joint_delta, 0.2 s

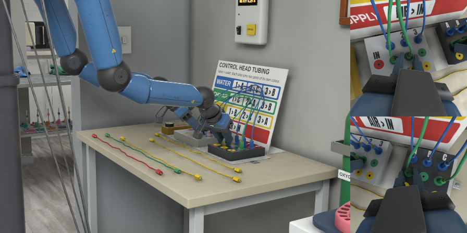R joints -2 8 73 22 -43 -34, 608 -141 52, 61 28 -74, 42 -91 0, 25. L joints -18 11 68 7 -38 -11, 608 28 52, 61 -28 -74, -42 -91 -1, 25. Torso joints 777. Base. Camera -380 -1514 466, 49 85 -20, 87 -50 1

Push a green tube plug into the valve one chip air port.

R506483529501487498501 L500479533499488501501 B500500500
